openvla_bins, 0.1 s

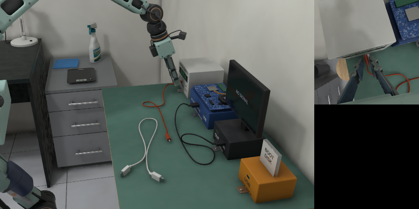R 73 -100 1315, 33 80 50, 21 46 -87, 21. Base. Camera 587, 1 -88 -47

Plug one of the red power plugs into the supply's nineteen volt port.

128 128 128 128 128 128 2 128 128 128
